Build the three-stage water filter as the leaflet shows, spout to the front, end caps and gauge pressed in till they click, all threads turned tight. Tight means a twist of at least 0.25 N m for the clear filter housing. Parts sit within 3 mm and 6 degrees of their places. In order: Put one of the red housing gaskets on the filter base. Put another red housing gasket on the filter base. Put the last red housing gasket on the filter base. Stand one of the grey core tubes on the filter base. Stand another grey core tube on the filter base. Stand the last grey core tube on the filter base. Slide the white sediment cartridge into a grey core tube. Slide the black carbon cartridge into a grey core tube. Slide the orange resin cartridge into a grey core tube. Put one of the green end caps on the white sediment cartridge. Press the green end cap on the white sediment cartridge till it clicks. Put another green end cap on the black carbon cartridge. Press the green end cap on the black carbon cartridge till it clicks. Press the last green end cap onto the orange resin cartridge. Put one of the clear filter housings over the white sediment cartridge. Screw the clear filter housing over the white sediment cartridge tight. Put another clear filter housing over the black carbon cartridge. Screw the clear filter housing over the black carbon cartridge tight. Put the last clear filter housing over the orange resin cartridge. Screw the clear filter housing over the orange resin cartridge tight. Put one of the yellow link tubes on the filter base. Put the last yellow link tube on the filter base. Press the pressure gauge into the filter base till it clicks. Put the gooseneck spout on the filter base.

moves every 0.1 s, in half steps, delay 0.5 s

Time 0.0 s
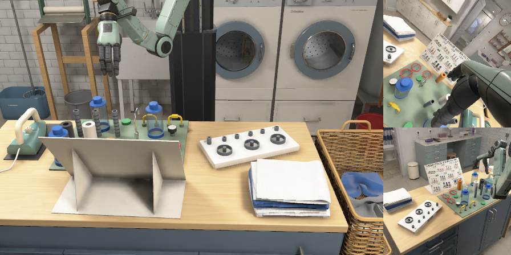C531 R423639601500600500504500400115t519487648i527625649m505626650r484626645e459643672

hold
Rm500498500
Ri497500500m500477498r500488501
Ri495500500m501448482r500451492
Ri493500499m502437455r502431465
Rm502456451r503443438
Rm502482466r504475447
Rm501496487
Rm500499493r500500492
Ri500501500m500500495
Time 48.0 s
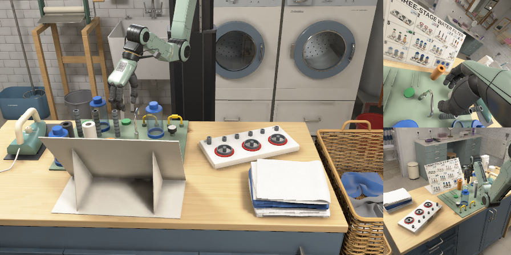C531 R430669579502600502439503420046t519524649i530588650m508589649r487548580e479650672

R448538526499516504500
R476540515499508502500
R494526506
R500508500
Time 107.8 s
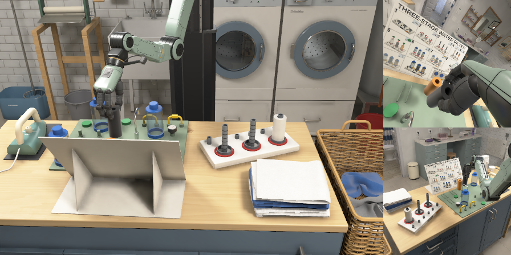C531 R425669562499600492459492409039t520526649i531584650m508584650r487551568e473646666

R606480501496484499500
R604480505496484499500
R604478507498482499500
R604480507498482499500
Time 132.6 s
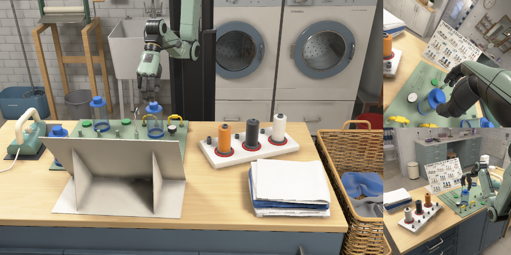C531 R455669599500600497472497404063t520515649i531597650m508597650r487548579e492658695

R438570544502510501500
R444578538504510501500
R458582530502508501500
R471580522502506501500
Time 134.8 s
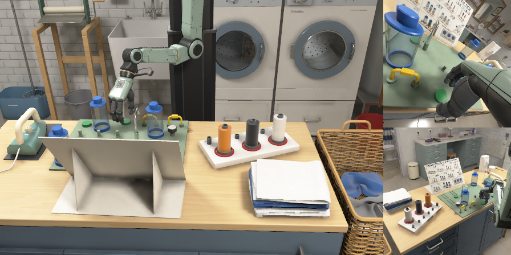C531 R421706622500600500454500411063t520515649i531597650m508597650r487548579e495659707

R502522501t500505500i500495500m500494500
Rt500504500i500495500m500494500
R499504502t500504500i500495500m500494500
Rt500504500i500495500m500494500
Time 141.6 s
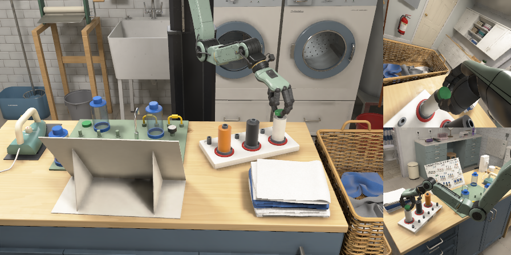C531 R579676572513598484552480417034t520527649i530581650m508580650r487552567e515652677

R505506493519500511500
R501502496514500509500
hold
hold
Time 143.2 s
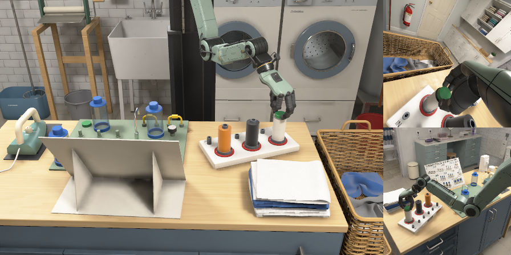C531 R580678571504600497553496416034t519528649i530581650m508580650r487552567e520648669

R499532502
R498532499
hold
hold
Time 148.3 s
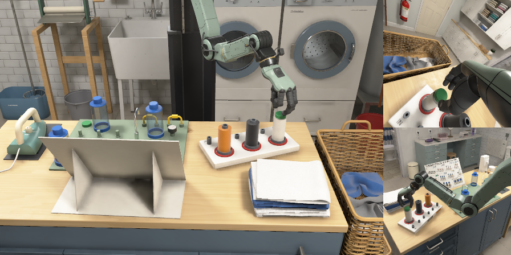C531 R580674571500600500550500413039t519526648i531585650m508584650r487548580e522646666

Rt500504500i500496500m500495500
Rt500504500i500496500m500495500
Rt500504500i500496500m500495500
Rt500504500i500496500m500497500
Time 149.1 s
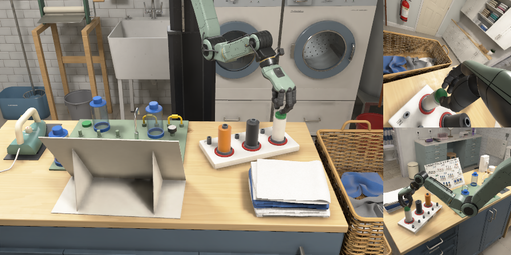C531 R580674571500600500550500413018t520535649i531574650m508571650r487548580e522646666

Rt500505498i499498499m500497499r500500499
Rt499502500i500499500m500500501r500501500
Rt500504499i500499500m500499499r500500499
Rt501507498i499497499m500497498r500500497
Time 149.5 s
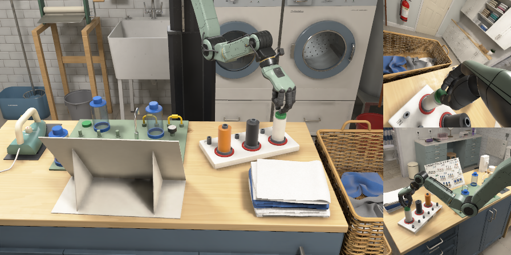C531 R580674571500600500550500413009t520540649i531569650m508568650r487548580e522646666

Rt500498500i500501500m500501500r500500501
Rt499497502i500501501r500500501
Rt499496502i501502501r500500502
R500506500
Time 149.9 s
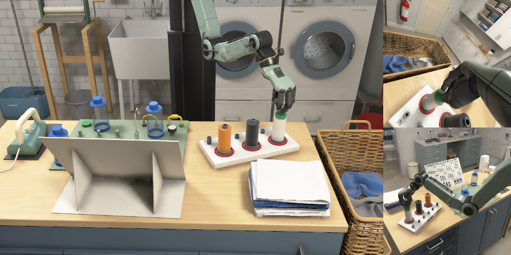C531 R580674571500600500550500413003t520545648i531567649m508567650r487549579e522646666

R500514500
R500518500
R500518500
R499522502
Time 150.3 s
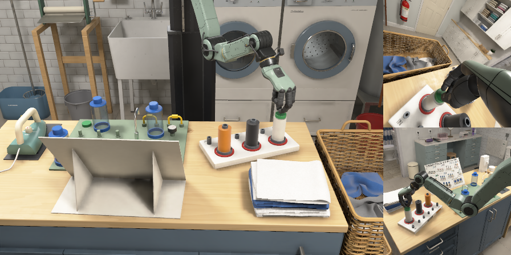C531 R580674571500600500550500413003t519545649i530568650m508567650r487548579e522646666

R500528500
R500536500
R498540499
R498542499m500501501
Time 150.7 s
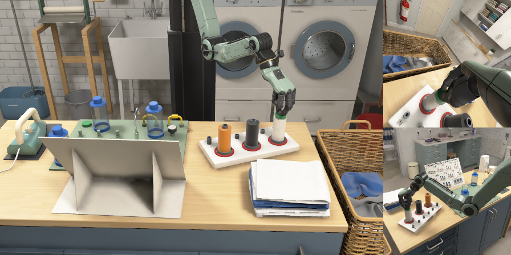C531 R580675571500600500550499413004t519544649i531568650m508567650r487548580e522647667

hold
R500542500
Rt501501500
R500530500i500501501m500502501
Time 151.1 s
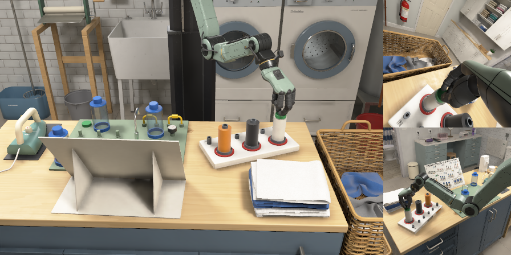C531 R580676572501600499550499413004t519544649i531567650m508567649r487548580e522647667

R500514500
R500500500
R500488500
R499484502m500499500
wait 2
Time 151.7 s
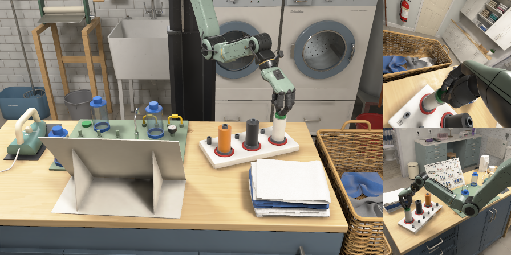C531 R580676572501600499550499413004t519544649i531568650m508567650r487548580e522647667

Ri500499499
Rt499500500
hold
hold
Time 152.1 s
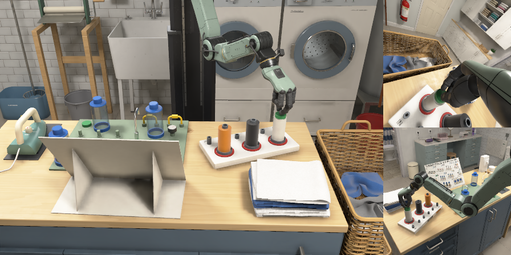C531 R580674571500600500550500413004t520545649i531568651m508569650r487548580e522647666

hold
hold
R482486502500502500500t500497500i500503500m500503499
R459474509500506500500t500493500i500507500m500507499
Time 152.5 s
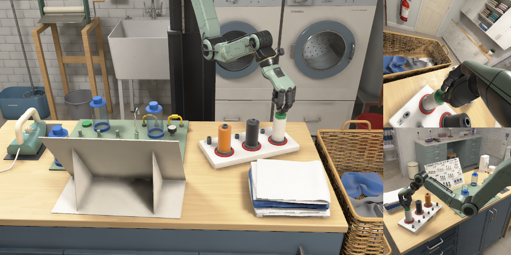C531 R580674572500600500550500413003t520545649i531567650m508568650r487548580e522646666

R430480518500512500500t500490500i500510500m500510500
R409492523500514500500t500489500i500511500m500510500
R398500526500516500500t500489500i500511500m500510500
R396504525500516500500t500489500i500511500m500510500
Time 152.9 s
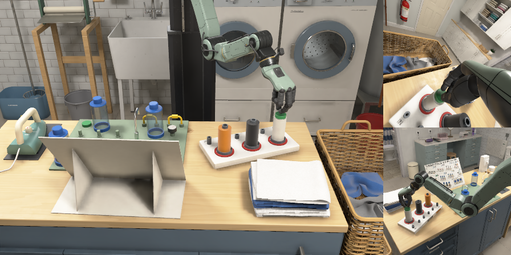C531 R580673572500600500550500413003t519545649i531567650m508568650r487548580e522646666

R397506523502516501500t500489500i500511500m500511500
R397506523501518503500t500489500i500510500m500511500
R397502523501518503500t501491500i500508500m500509500
R396502525502518501500
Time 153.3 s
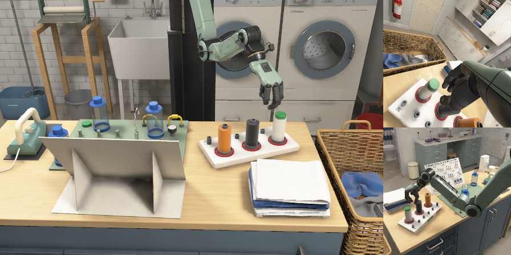C531 R566670575501600499543499410023t519535649i531577649m508578650r487548580e516650671

R395500522502518501500t500497500
R395500522499518502500
R395498522499518502500
R397498523501518503500
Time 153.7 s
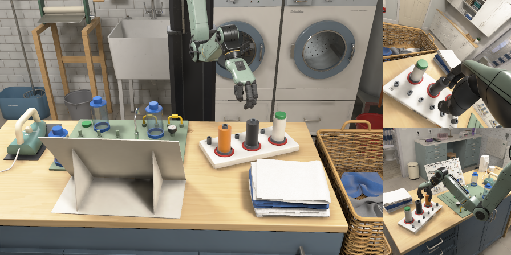C531 R543670580501600499531498405051t519521649i531592650m508592650r487548580e507655681

R397498521501518503500
R395498520501518503500
R395498522501520503500
R395498522502520501500
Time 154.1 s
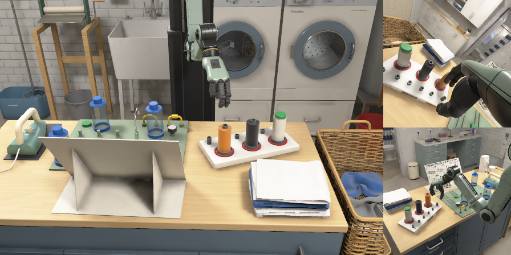C531 R520670585501600498518498402061t519516649i531596649m508597650r487548580e501657689

R395498522502518501500
R395498522501518503500
R395498520501518503500
R395498520501518503500
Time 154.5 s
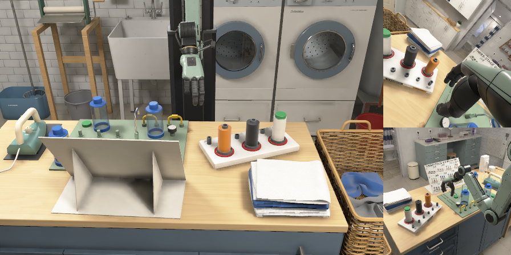C531 R497669590501600498505498400062t519516649i531596649m508597650r487548580e497658694

R395498522499518502500
R397500523499520502500
R397500523501520503500
R395500522502518501500
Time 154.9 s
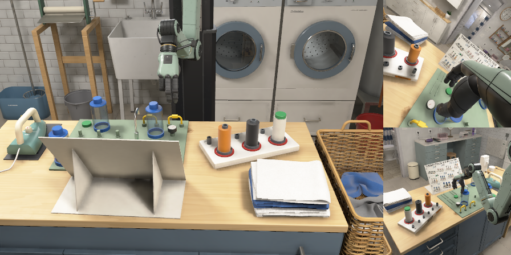C531 R474669596501600499491499400062t519516649i531596649m508597650r487548580e494658696

R395500522502518501500
R396502525501518503500
R396502525501516503500
R397500523501516503500
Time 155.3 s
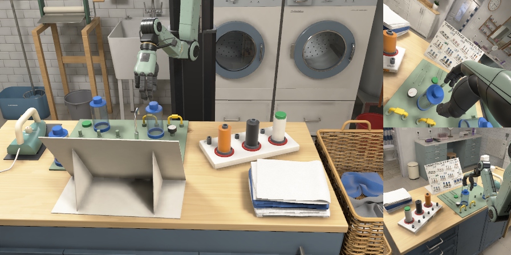C531 R452669601501600498477499403062t519516649i531596649m508597650r487548580e490658695

R398502524501516503500
R398504526499516502500
R396504525499514502500
R398506526502514501500
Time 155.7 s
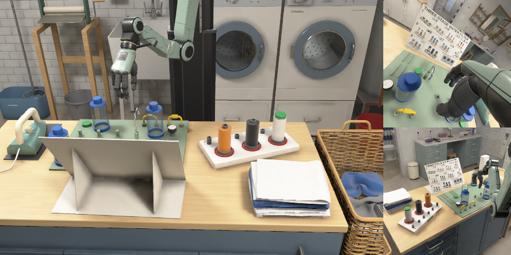C531 R429669606501600499464499407062t519516649i531596649m508597650r487548580e483656692

R402510527502514501500
R409512523499512502500
R430516518499508502500
R456516512501506503500
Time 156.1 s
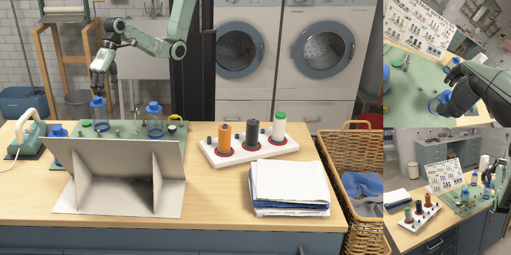C531 R406669612501600499453500412062t519516649i531596649m508597650r487548580e474654689

R479512505
hold
hold
hold
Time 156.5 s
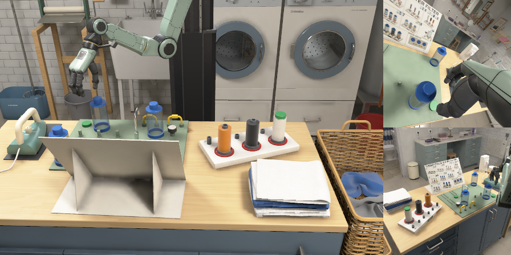C531 R384672617501600500445500417062t519516649i531596649m508597650r487548580e463650687

hold
R501506498e502508501
R501520498e500520500
R500534500e502534501
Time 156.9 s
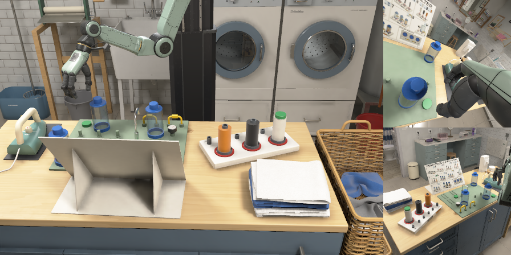C531 R378674619501600500443501418062t519516649i531596649m508597650r487548580e460648687

R500544500e501542503
R500550500e503544503
R500548500e503542503
R500542500e502540501
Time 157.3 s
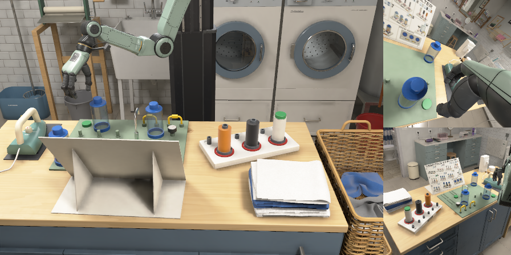C531 R378674619500600500443500418062t519516649i531596649m508597650r487548580e460649687

R500540500e502540501
R500538500e502540501
R500538500e500540500
R500538500e500542500
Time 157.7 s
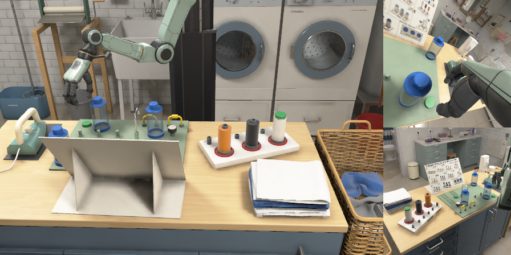C531 R378684619500600500443500418062t519516649i531596649m508597650r487548580e460657687

R500540500e500542500
R500538500e500542500
R502536501e500542500
R500528500e498540499
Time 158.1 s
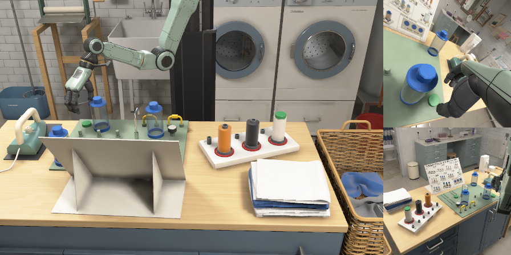C531 R378693619500600500443500418062t519516649i531596649m508597650r487548580e461666687

R500514500e498524499
hold
R500500500
hold
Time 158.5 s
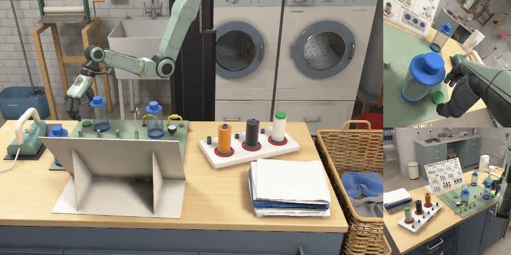C531 R378702619500600500443500418062t519516649i531596649m508597650r487548580e460675687

hold
R500502500t500501500
R502512501t500505500i500496500m500497500
R503522503t500506500i500495500m500495500
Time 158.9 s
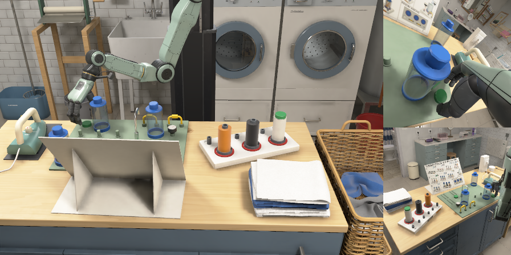C531 R378706619500600500443500418062t519516649i531596649m508597650r487548580e460681687

R503524503
R500522500t500504500i500496500m500495500
R500514500t500504500i500496500m500496500
R502506501i500496500m500496500
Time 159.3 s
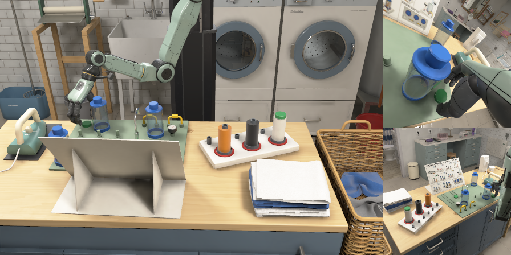C531 R378706619500600500443500418061t519516649i531596649m508597650r487548580e460681687

Rt500504500i500496500m500496500
R500500500t500504500i500496500m500496500
Rt500504500i500496500m500496500
Rt500505500i500496500m500496500
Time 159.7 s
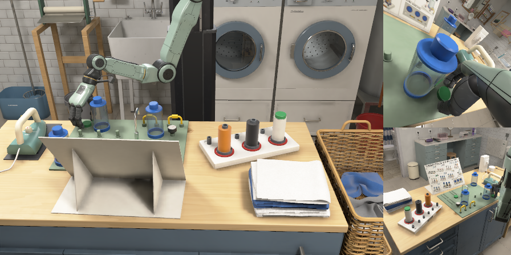C531 R378711619500600500443500418049t519522649i531590650m508590650r487548580e461682688

Rt500505500i500496501m500496501
Rt500500499i500501500m500499500
Rt500506499i499499500m500498499r500500499
Rt501512498i499496499m500496498r500500496
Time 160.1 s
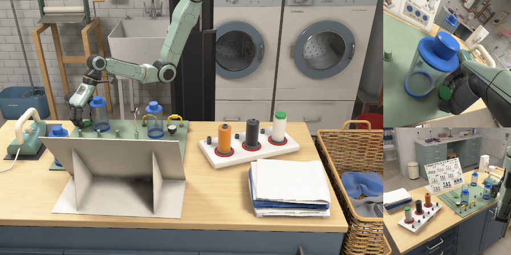C531 R378711619500600500443500418039t520526649i531585650m508585650r487548580e462682688

Rt501517496i499493498m500494497
Rt501515497m500493498r500500496
R500496500t501515497i499492498m500492498r500500497
R500476500r500500497
R500450500r500500497
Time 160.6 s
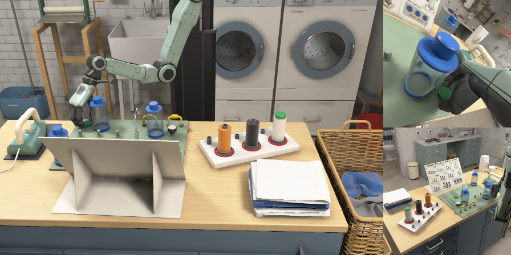C531 R378711619500600500443500418037t520527649i531583650m508583650r487548580e462682688

R503424499r500501497
R505404498
R510396495r500501497
R520396492498498499500
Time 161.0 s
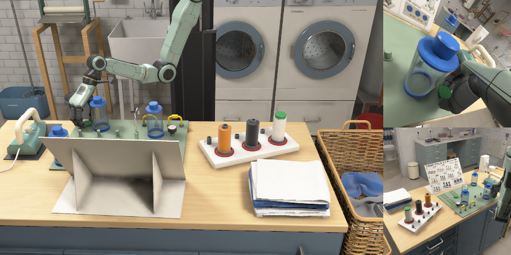C531 R378711619500600500443500418034t520530649i531583650m508583650r487548574e462682688

R535402485499494497500
R552410478501492498500r500502498
R569434471499490497500
R587460465499486497500
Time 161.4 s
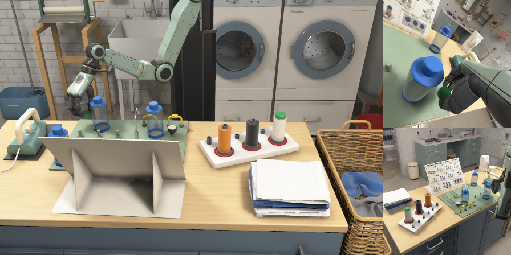C531 R379696619500600500443500418034t520529649i530582650m508582650r487549571e457679685

R596480462499484497500
R601492461497484497500
R602500462497484497500
R604500464499484497500
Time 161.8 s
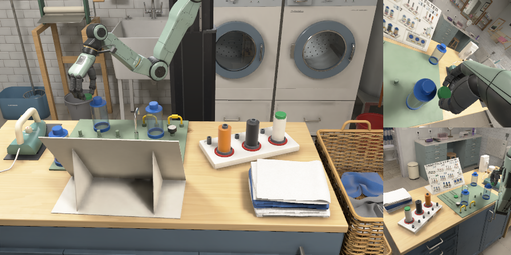C531 R386674616500600499445499416034t520529649i530582650m508582650r487550568e452675680

R603500466499484497500
R603500466497484497500
R602500468497484497500
R602500468496484499500
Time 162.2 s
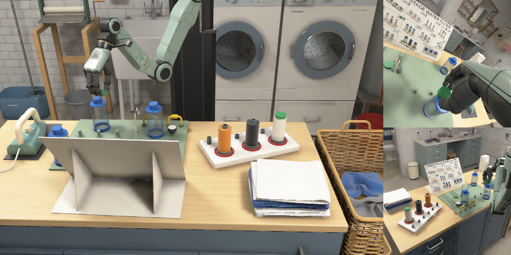C531 R406669608501600497455498411034t520529649i530582650m508582650r487552567e458676676

R604502469496484499500
R604500471496484499500
R602500470496484499500
R602500468496484499500
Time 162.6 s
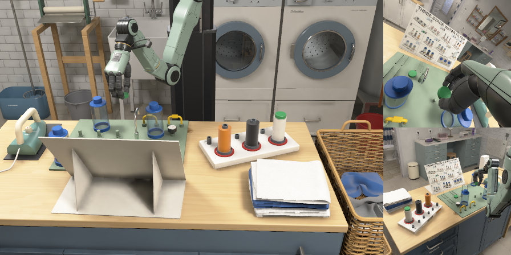C531 R429669600502600496465497406034t520529649i530582650m508582650r487552567e468680674

R602500468496484499500
R602498470496484499500
R604498471496484499500
R603498473496486499500
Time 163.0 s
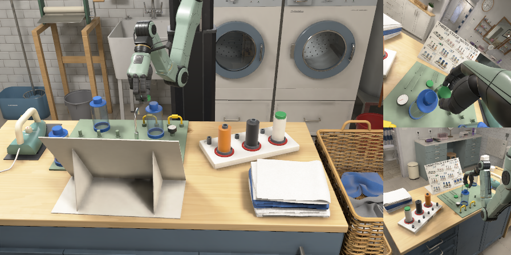C531 R452668593502600494477494403034t520529649i530582650m508582650r487552567e478682673

R602500470496484499500
R602500470496484501500
R602498470496484501500
R604498471494484498500
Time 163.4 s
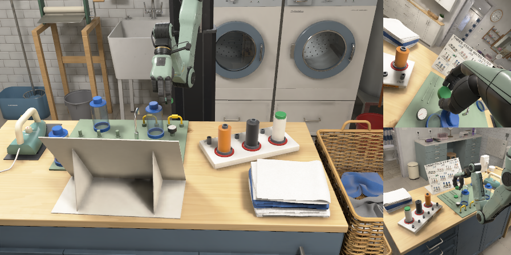C531 R474668586503600492489492401034t520529649i530582650m508582650r487552567e487683671

R603498473494484498500
R601500472494484500500
R601500472494484500500
R601500472494484500500
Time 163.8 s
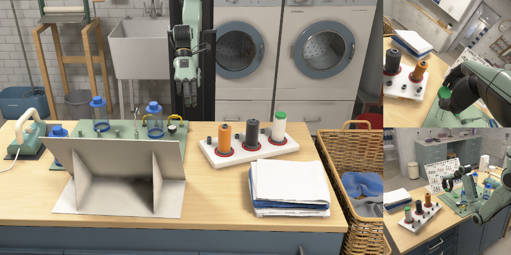C531 R497668580503599490500490401034t520529649i530582650m508582650r487552567e495682668

R604502471492484499500
R601506472492484499500
R587514475492486499500
R568522481494490500500
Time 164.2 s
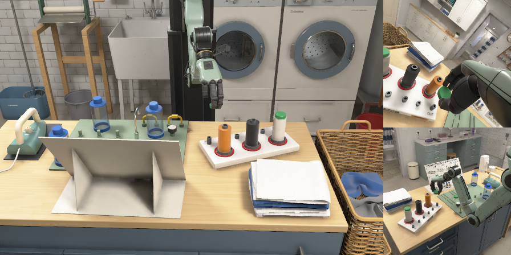C531 R520668573504599487512486402034t520529649i530582650m508582650r487552567e503681665

R537528490496494501500
R512528496
R498520499
hold
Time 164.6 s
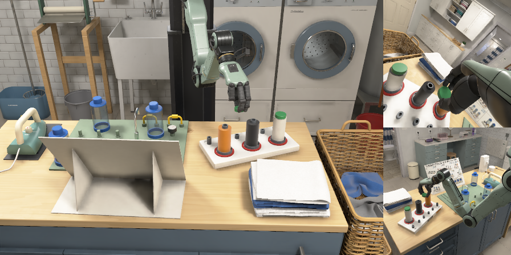C531 R543669567505598483524482405034t520529649i530582650m508582650r487552567e512679663

hold
hold
hold
hold
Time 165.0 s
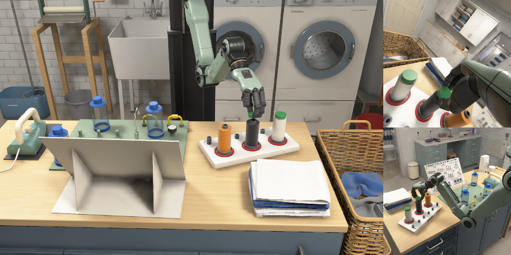C531 R553674564505598480529480407034t520529649i530582650m508582650r487552567e514679664

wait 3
R500502500
R499506502501500503500
R499508502
R500506500
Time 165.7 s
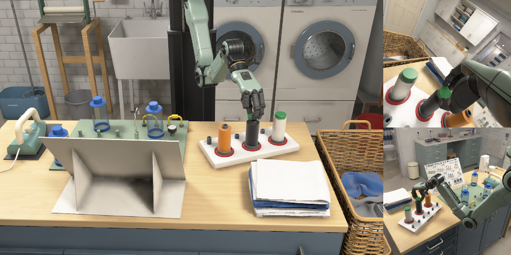C531 R552675564506598480529479407034t520529649i530582650m508582650r487552567e514680665

R501504498
R501504496
R501504496504500501500
R501504496509500503500
R502504494517500506500
